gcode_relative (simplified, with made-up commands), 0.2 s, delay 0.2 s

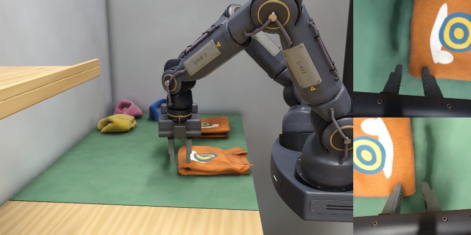R 464 1 829, -1 12 -99, 99 12 0, 33. L 447 135 829, 2 -11 -99, -99 -12 0, 33. Base. Camera 334 1092 1192, 12 -96 -25, -99 -12 -2

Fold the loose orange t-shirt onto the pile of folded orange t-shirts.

T1 G91 G1 X0.0 Y0.6 Z-1.5
T2 G91 G1 X0.1 Y0.8 Z-1.1
